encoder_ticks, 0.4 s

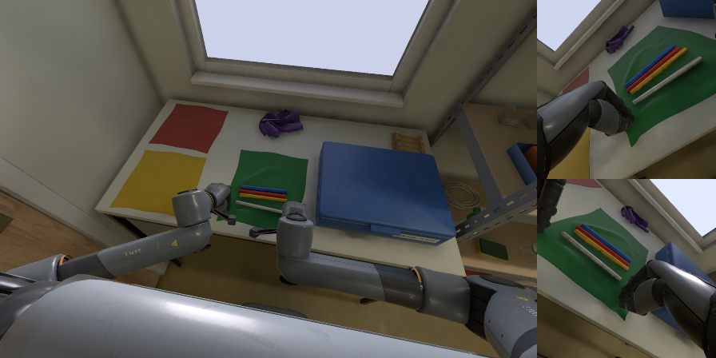R joints 27 34 -82 114 -6 -84 93, 397 2 829, -2 0 -100, 100 -3 -2, 0, tips 16 41 124, 24 52 125, 6 51 124, -13 51 121. L joints -4 56 -47 124 -2 -58 67, 418 203 828, -3 1 -100, -100 2 3, 0, tips 16 -44 123, 24 -50 125, 6 -49 125, -13 -47 121. Torso joints 735. Base. Head 10 56. Camera 120 12 1478, 55 10 -83, 17 -99 0
2359,2430,1112,3346,1983,1094,3105,0,16,41,124,24,52,125,6,51,124,-13,51,121,1999,2690,1509,3457,2028,1386,2809,0,16,-44,123,24,-50,125,6,-49,125,-13,-47,121,735,0,0,2048,2161,2686

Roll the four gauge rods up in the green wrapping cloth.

2360,2432,1114,3347,1985,1095,3104,6,16,30,124,25,65,126,6,59,125,-14,60,122,2001,2689,1509,3455,2029,1386,2808,0,17,-46,121,24,-53,125,6,-58,126,-14,-59,123,735,0,0,2048,2160,2686
